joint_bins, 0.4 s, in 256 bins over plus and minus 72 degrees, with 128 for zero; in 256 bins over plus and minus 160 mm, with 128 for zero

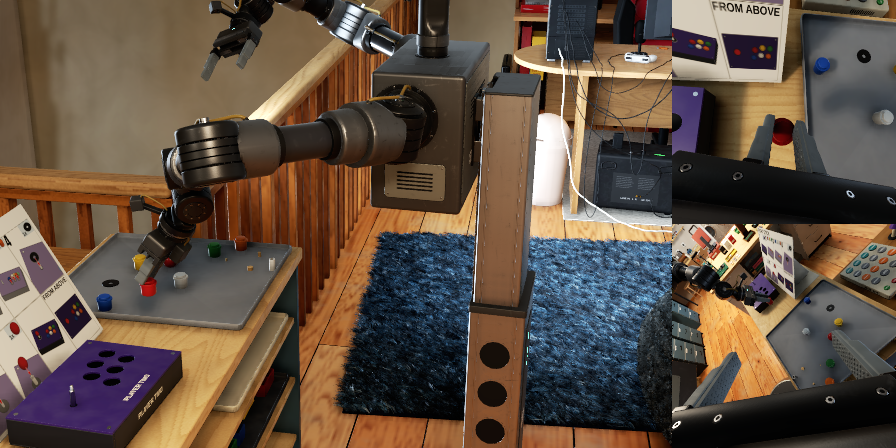R joints 98 47 -67 92 -67 36 -84, 570 -179 1299, 8 82 -57, 87 -33 -36, 110. L joints 101 57 -119 122 -47 -31 -44, 539 336 1002, 54 -8 -83, -14 -99 1, 23. Torso joints 820. Camera -295 1952 1784, 25 -90 -36, -96 -27 0

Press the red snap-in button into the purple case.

128 128 128 128 128 128 128 255 130 146 127 118 129 133 121 1 129
